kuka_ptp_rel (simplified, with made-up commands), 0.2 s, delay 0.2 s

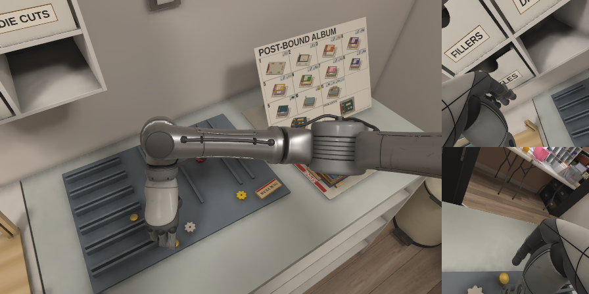R joints 51 13 -47 76 82 -93 -78, 560 43 839, -1 -1 -100, -74 68 0, 19, tips 15 26 134, 16 75 135, 7 47 80, -11 43 71. L joints 64 64 -48 118 58 -86 63, 673 253 1166, 0 0 -100, -100 0 0, 104, tips 9 10 133, 25 -112 135, 7 -113 135, -11 -113 131. Torso joints 788. Base. Camera 253 168 1473, 51 -44 -74, -65 -76 0

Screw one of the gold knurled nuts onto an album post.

R: GRIP(19.2)
